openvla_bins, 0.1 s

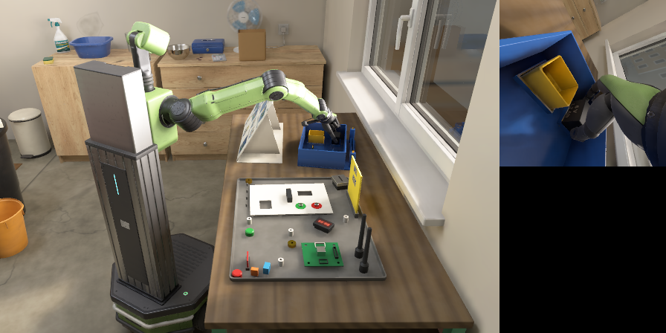R 382 -136 1806, 51 76 40, 16 -55 82, 41, tips 15 8 125, 15 83 125, 6 45 65, -10 43 58. Base. Camera 825, -2 -87 -49

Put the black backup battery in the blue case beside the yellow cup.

128 128 128 128 128 128 110 128 128 128 128 128 128 128 128 128 128 128 128 128 128 128
